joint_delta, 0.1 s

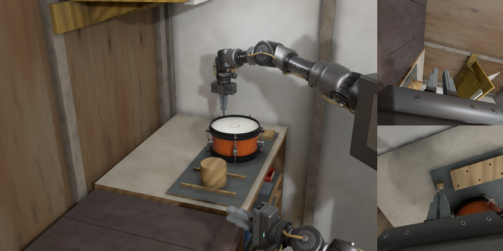R joints -46 110 -27 37 -36 62 32, 239 -898 132, 0 0 -100, -68 73 0, 4. L joints 45 24 -53 100 -17 -9 142, 618 -36 189, 51 -86 -2, 1 -1 100, 14. Torso joints 691. Camera 1016 764 821, -31 -87 -39, -94 35 -3

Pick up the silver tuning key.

R550534464481412542547497
